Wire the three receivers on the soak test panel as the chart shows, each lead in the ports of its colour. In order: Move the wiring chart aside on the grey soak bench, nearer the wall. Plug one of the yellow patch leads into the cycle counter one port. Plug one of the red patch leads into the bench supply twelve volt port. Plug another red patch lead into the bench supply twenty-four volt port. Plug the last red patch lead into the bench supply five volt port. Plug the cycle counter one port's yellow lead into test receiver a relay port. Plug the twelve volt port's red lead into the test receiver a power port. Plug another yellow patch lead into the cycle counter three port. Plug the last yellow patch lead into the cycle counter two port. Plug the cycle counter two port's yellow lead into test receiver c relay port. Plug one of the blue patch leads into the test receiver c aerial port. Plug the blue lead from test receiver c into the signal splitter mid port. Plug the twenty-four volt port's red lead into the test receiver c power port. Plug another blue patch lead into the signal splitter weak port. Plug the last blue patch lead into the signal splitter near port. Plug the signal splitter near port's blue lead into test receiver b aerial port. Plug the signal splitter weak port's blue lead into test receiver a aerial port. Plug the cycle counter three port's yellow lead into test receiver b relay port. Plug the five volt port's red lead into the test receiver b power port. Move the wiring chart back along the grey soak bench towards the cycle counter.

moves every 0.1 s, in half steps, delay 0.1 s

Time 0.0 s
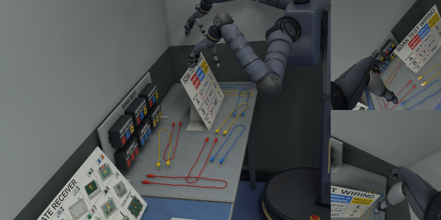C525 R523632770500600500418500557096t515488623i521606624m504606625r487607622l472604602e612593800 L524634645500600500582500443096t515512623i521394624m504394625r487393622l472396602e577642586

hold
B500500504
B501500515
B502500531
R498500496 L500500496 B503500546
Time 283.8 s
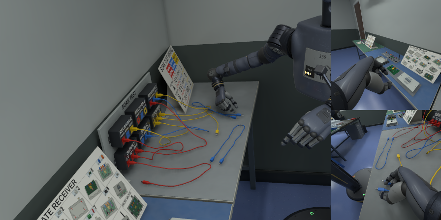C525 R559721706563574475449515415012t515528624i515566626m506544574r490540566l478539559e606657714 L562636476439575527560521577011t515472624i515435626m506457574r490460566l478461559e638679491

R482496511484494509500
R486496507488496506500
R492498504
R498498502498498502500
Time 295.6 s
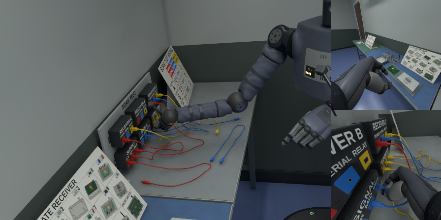C525 R453717667438575523536502593000t515537624i516557626m506545563r490543556l478542551e554682640 L563636476439575527560521577011t515472624i515435626m506457574r490460566l478461559e638679491

R486500507500496502500
R484500505500502500500
R484502501500512500500
R482504499500512502500
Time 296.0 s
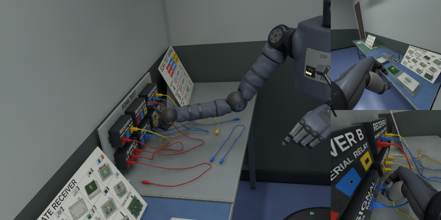C525 R453716667438575524538502592000t514537624i516557626m506545563r490543556l478542551e552681640 L563636476439575527560521577011t515472624i515435626m506457574r490460566l478461559e638679491

R486506499
R490504502500494500500
R490504506500484500500
R490504506500490502500
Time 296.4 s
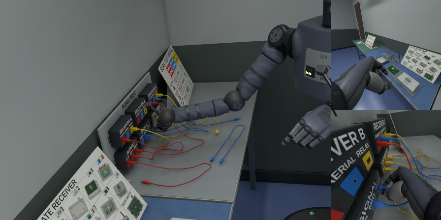C525 R452717667438575525539502592000t515537624i516557626m506545563r490543556l478542551e550679639 L563636476439575527560521577011t515472624i515435626m506457574r490460566l478461559e638679491

R488502502500502502500
hold
Rt508530486
hold
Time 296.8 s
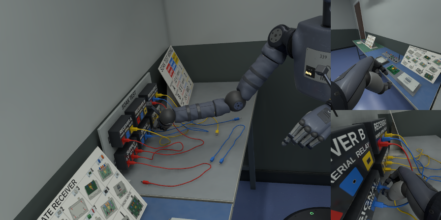C525 R452717667438574525539502592000t515537624i516557626m506545563r490543556l478542551e551679640 L563636476439575527560521577011t515472624i515435626m506457574r490460566l478461559e638679491

hold
R498500500
R504500498
hold
Rt506524490i504476489
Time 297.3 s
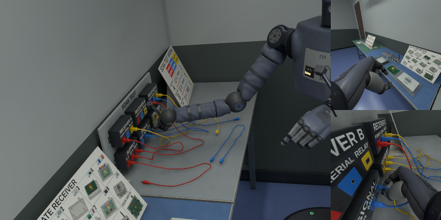C525 R452717667437574524538502592000t517537624i516557626m506545563r490543556l478542551e552680640 L562636476439575527560521577011t515472624i515435626m506457574r490460566l478461559e638679491

Rt502508497i501491497
Rt499499500i500501500
Rt500498500i500502500
R500500500t500497500i500503500
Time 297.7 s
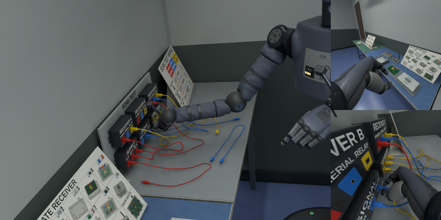C525 R452717667437574524538502592002t516535625i516559626m506545563r490543556l478542551e552681640 L562636476439575527560521577011t515472624i515435626m506457574r490460566l478461559e638679491

R500500500t500496500i499503500
Rt500494500i499506499m500498503r500498504l500498504
Rt499496500i499504499m500499504r500499503l500499503
Rm500499508r500498507l501498506
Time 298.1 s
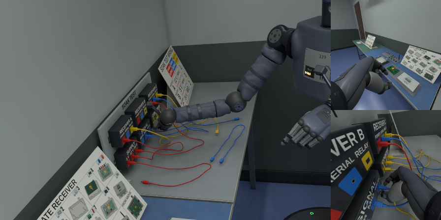C525 R452716667437574524538502592009t516530625i516564626m506544564r490542558l478540553e552680640 L562636476439575527560521577011t515472624i515435626m506457574r490460566l478461559e638679491

Rm500500505r500500504
Rr500500504l500500503
Rm500500502r500500502l500500502
Rm500500502r500500502l500500502
Rm500500502
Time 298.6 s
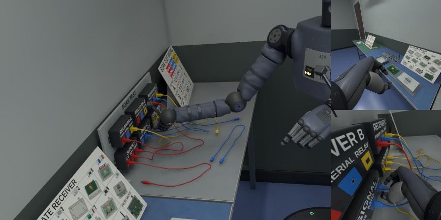C525 R452717667437574524538502592010t515529625i515566625m507543570r490541563l478539558e552680640 L562636476439575527560521577011t515472624i515435626m506457574r490460566l478461559e638679491

Rm500500502r500499501
R502496500t500499500m500500502r500499501
R508478498500498500500
R518456495500492500500
R528434495500480500500
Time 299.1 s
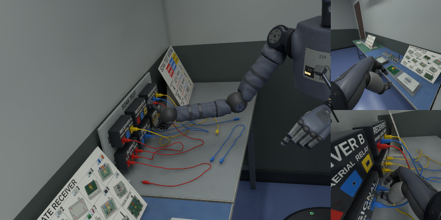C525 R453715667437574524538502593011t515528625i515565625m507543573r490540566l478539559e553681640 L562636476439575527560521577011t515472624i515435626m506457574r490460566l478461559e638679491

R534420495500468500500e550534538
R536414495500462500500e546528544
R538416493500462500500e540522542
R545428482500462500500e541520536
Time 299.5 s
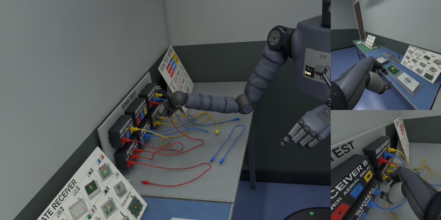C525 R460697664433574508515502599011t515528625i515565625m507543574r490540566l478539559e563688646 L562636476439575527560521577011t515472624i515435626m506457574r490460566l478461559e638679491

R555440472502462500500e547520534
R567466461502464500500e559524532
R572492455500464500500
R570516451500462500500
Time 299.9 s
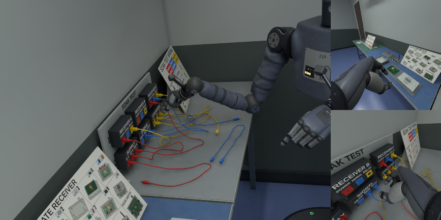C525 R473686657434574490487501599011t515528625i515565625m507543574r490540566l478539559e573692654 L562636476439575527560521577011t515472624i515435626m506457574r490460566l478461559e638679491

R566528451500462500500
R566536451500462500500e587514535
R566538451500462500500e588506541
R564538451500462500500e586500541
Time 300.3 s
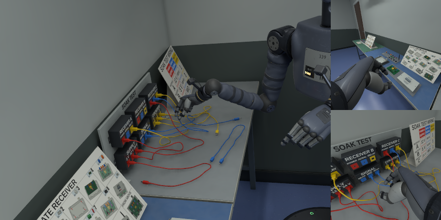C525 R488692646439574473460501592011t515528625i515565625m507543574r490540566l478539559e591697660 L562636476439575527560521577011t515472624i515435626m506457574r490460566l478461559e638679491

R564536451500462500500e582494541
R564536449500462500500e578488543
R564538449500462500500e572482545
R564538451500462502500e566478545
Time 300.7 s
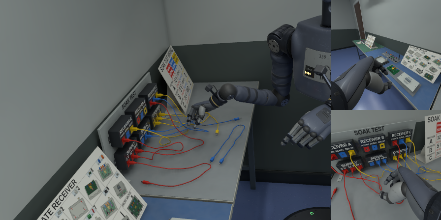C525 R502700634449575457436500577011t515528625i515565625m507543574r490540566l478539559e608696668 L562636476439575527560521577011t515472624i515435626m506457574r490460566l478461559e638679491

R564538451500462502500e558474546
R562540452500462500500e548470546
R558542452498464500500e538470541
R548548458498474500500e531480523
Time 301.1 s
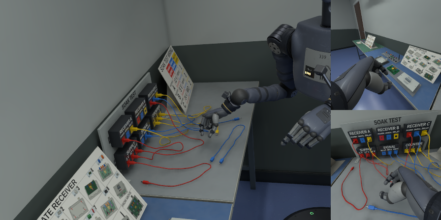C525 R516709623462574445418500557011t515528625i515565625m507543574r490540566l478539559e621690678 L562636476439575527560521577011t515472624i515435626m506457574r490460566l478461559e638679491

R535552467500484500500e524492503
R517548479500492500500e516500491
R504538490
R498522496
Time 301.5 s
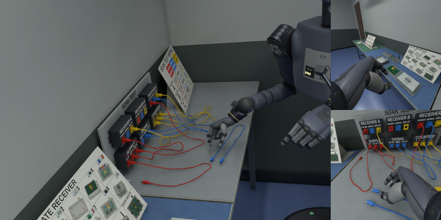C525 R523719617468574441412500548011t515528625i515565625m507543574r490540566l478539559e626688680 L562636476439575527560521577011t515472624i515435626m506457574r490460566l478461559e638679491

hold
hold
hold
R494502488
R485506475
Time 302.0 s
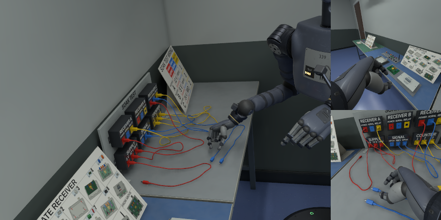C525 R522721617468574441412500548011t515528625i515565625m507543574r490540566l478539559e627689679 L562636476439575527560521577011t515472624i515435626m506457574r490460566l478461559e638679491

R481520467500502500500
R481534469
R489536478500502500500
R496530492e492504494
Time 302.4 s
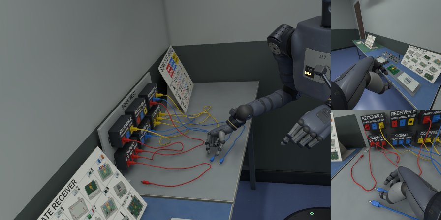C525 R519725611468574441412500548011t515528625i515565625m507543574r490540566l478539559e624693672 L562636476439575527560521577011t515472624i515435626m506457574r490460566l478461559e638679491

R500520498e492498506
R500512500
R500508500
Rt498499500
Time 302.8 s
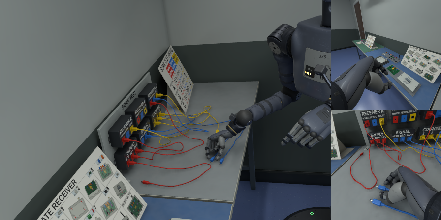C525 R518729610467574441413500549011t516528624i515565625m507543574r490540566l478539559e623693671 L562636477439575527560521577011t515472624i515435626m506457574r490460566l478461559e638679491

Rt498504500i500497500
Rt498505500i500496500
hold
Rt498506500i500495500
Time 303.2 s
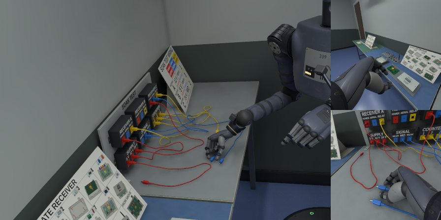C525 R518729609467574441413500549009t517529625i515564626m507543574r490540566l478539559e623693671 L562636476439575527560521577011t515472624i515435626m506457574r490460566l478461559e638679491

Rt498507499i500495500
Rt498507499i500494500
Rt498507499i501493499
Rt499501500i501494500
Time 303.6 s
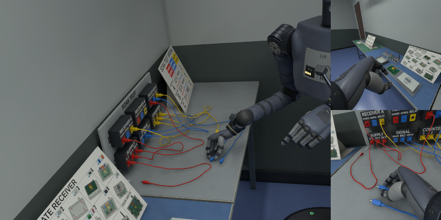C525 R518729610467574441413499549002t516535625i515560626m507543574r490540566l478539559e623693671 L562636476439575527560521577011t515472624i515435626m506457574r490460566l478461559e638679491

Rt500509497i502490497r500500499l501500499
Rt500517493i503482492m500500497r500500497l501500497
Rt501525489i504475488
Ri504477489m500500497r500500497l501500497
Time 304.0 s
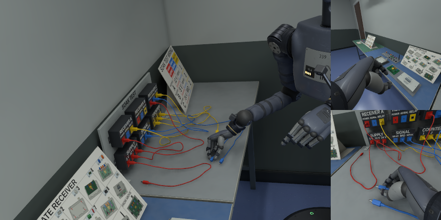C525 R518729610467574441413499549000t517536624i516558626m507543573r490540565l479539558e623693671 L562636476439575527560521577011t515472624i515435626m506457574r490460566l478461559e638679491

Ri504477489m500500497r500500497l500500498
Ri504476489m500500497l500500498
Rm500500497r500500497l500500498
R500504502
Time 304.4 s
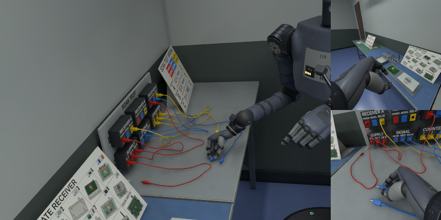C525 R518729609467574441413499549000t516537624i516557625m507543569r490540561l479539555e623693671 L562636476439575527560521577011t515472624i515435626m506457574r490460566l478461559e638679491

R502488504m500500497r500501497l500501498
R504466508500502498500
R506434512498512496500t502520492i504479491m500500497l500501498e504500500
R509414514498524494500t501513496i503486495m500501497r500501498e496502496
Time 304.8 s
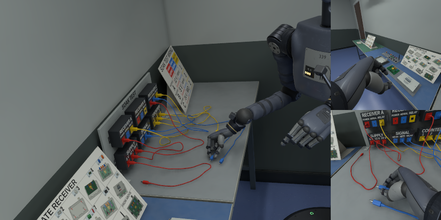C525 R518726610467574441413500549000t516537624i516558625m507544566r490541558l479540553e623693672 L562636476439575527560521577011t515472624i515435626m506457574r490460566l478461559e638679491

R505406514496532494500t500512496i502488496l500501499e485510483
R497410516496536494500t501514495i503485494r499501499l500501499e465514479
R479418521494538494500t501517494i502483493r499502499e445520468
R461426528494538494500t502519493i503480492m500501500e423520465
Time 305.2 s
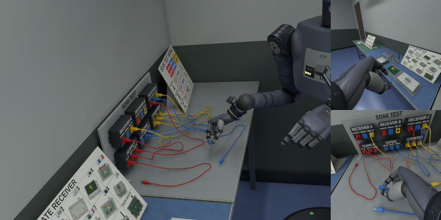C525 R519707614458574447425505566000t516536624i516558626m507545563r490542556l478541551e620694669 L562636476439575527560521577011t515472624i515435626m506457574r490460566l478461559e638679491

R443442532494538494500t502522492i503478491r500501500e408516462
R429456535494538494500t503524490i505476489e406512454
R421468535494538494500t502520492i502479491e412508445
R419476533494538496500t503512496i498485494e416502443
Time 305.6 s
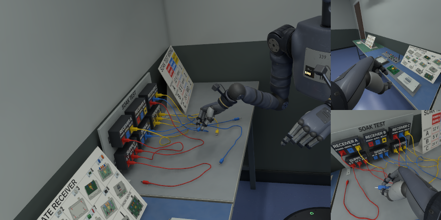C525 R507695621448574457447511584000t515537624i520558626m507545563r490543556l478542551e602698661 L562636476439575527560521577011t515472624i515435626m506457574r490460566l478461559e638679491

R419478533492538496500t504515495i502484494e418496445
R419480535492538496500t504518493i503482493e418488449
R419480535492538498500t504521492i504480492e420482453
R417484535494538498500t503518493i503482493e422476457
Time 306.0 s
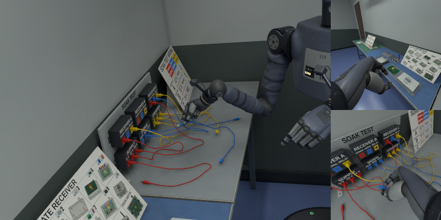C525 R490690628440573468472518594000t516536624i516558626m507545563r490543556l478542551e585697649 L562636476439575527560521577011t515472624i515435626m506457574r490460566l478461559e638679491

R417496533494538500500t503520492i503479491e427472467
R419512531492538500500t503522491i501477489e433470479
R427534527492538500500t504524490e441472488
R435550525492538500500e453474484
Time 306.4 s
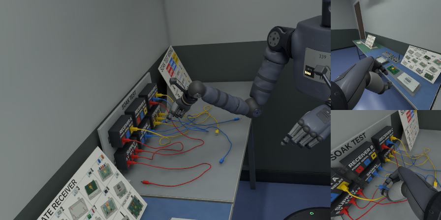C525 R472689636433572482500524597000t517537624i516558626m507545563r490543556l478542551e569691642 L562636476439575527560521577011t515472624i515435626m506457574r490460566l478461559e638679491

R445566518492536502500i504477490e465478473
R454574512492534502500e471480469
R462574507494526502500e477482477
R468568509496518502500
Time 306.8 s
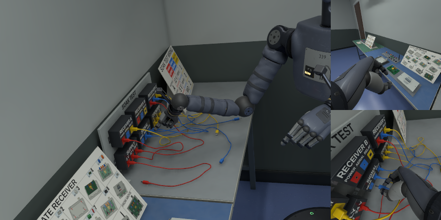C525 R459702641430571497525529592000t517537624i517558626m507545563r490543556l478542551e560686637 L562636476439575527560521577011t515472624i515435626m506457574r490460566l478461559e638679491

R474556509
R480544507
R486528505
R492518502t502520492i503479491
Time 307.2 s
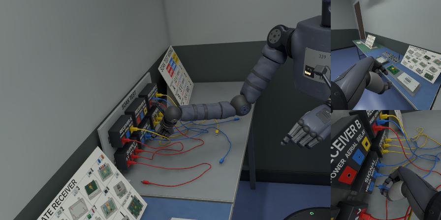C525 R453713642429571501533531589000t517537624i517558626m507545563r490543556l478542551e556683635 L562636476439575527560521577011t515472624i515435626m506457574r490460566l478461559e638679491

Rt502518493i502481492
R500504500t501511496i501489496m500500499
hold
hold
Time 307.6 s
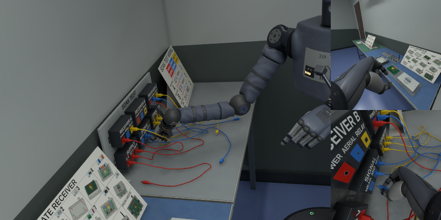C525 R452717643429571501532531589000t517537624i516558626m507545563r490543556l478542551e555683635 L562636476439575527560521577011t515472624i515435626m506457574r490460566l478461559e638679491

Rt501511497
hold
hold
hold
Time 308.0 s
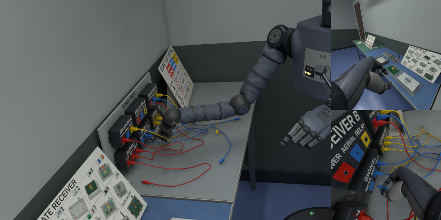C525 R452717643429571501532531589001t517536624i516558626m507545562r490543556l478542551e555683635 L562636476439575527560521577011t515472624i515435626m506457574r490460566l478461559e638679491

R492498500
R484496501
R484496503
R488498502
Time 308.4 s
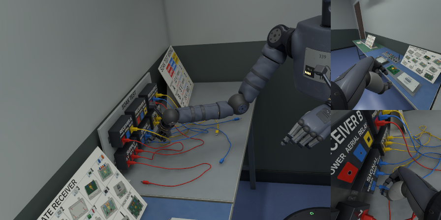C525 R450717643429571501532531589001t517536625i516558626m507545562r490543556l478542551e554681635 L562636476439575527560521577011t515472624i515435626m506457574r490460566l478461559e638679491

R492500502
R494498502
R494498502
R494500502
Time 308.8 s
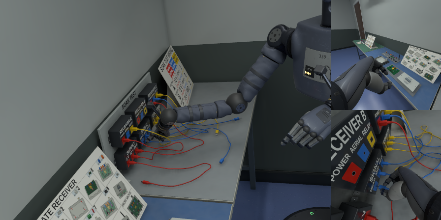C525 R448716643429571501532531589001t517536625i516558626m507545562r490543556l478542551e552680635 L562636476439575527560521577011t515472624i515435626m506457574r490460566l478461559e638679491

hold
Rt502514495i503486495m500500501
Rt502516494i503484494
R498500500t502518493i503481493
